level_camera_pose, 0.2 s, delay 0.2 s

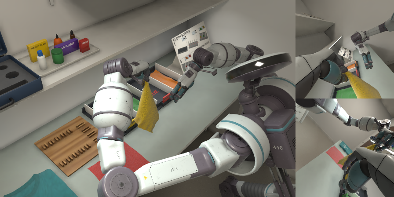R 183 917 1147, -34 94 -5, -57 -25 -78, 35, tips 22 30 153, 30 85 154, 6 85 154. L -3 755 1052, 16 94 30, -43 34 -84, 0, tips 19 -53 154, 32 -64 155, 5 -64 156. Base. Camera 1131, 1 63 78, 100 -2 0
R546729537466594495443475422035t500500500i500500500m500500500 L499689513516594530457534416000t500500500i500500500m500500500 B500500500

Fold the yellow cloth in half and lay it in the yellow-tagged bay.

R545731539468594492445474421036 L502689512518595527445533423000t505471488i497516492m502512494
